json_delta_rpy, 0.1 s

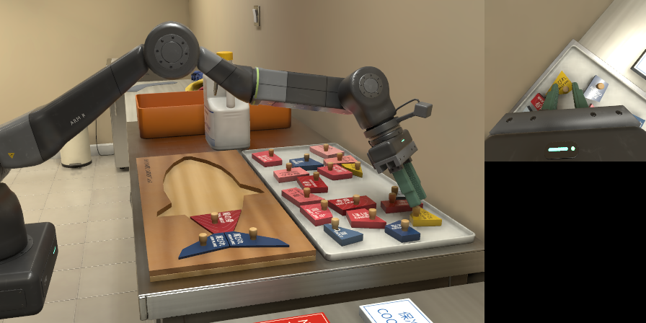R 871 -199 56, 36 -35 -86, -70 -71 0, 27. Base. Camera 372 -1033 417, 19 94 -30, 98 -20 -2

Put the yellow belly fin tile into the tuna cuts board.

{"arm": {"position": {"x": 0.2, "y": 0.1, "z": -5.0}}}
